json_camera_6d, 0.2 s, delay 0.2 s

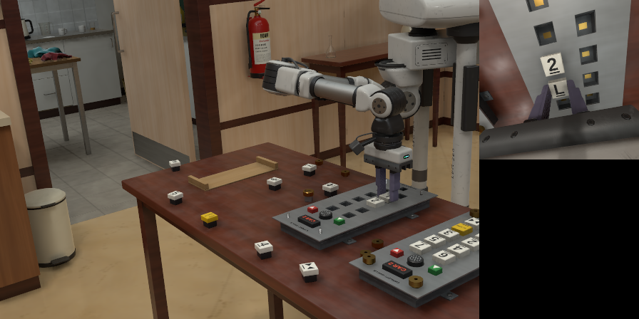R 354 82 1412, 8 95 31, -55 -22 81, 29. Base. Camera 585, -8 -95 -30
{"arm": {"position": [0.354, 0.082, 1.412], "rotation": [-0.833, 0.232, -0.502, -0.547, -0.218, 0.808], "gripper": 0.029}, "base": [0.000, 0.000, 0.000]}

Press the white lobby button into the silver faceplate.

{"arm": {"position": [0.355, 0.097, 1.417], "rotation": [-0.833, 0.230, -0.502, -0.547, -0.219, 0.808], "gripper": 0.019}, "base": [0.000, 0.000, 0.000]}
